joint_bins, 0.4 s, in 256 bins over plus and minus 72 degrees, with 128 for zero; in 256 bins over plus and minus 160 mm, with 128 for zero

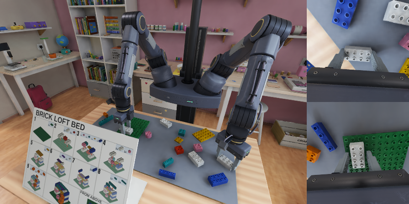R joints -13 51 -22 97 -6 34 95, 493 -205 33, 0 0 -100, -100 1 0, 42. L joints 8 47 -4 93 -27 38 -24, 500 280 28, 0 0 -100, -57 -82 0, 62. Torso joints 541. Base. Camera 994 162 557, -79 -33 -51, -39 92 0

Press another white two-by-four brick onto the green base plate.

127 125 128 128 127 132 127 98 128 128 128 128 128 128 128 121 128 128 128 128
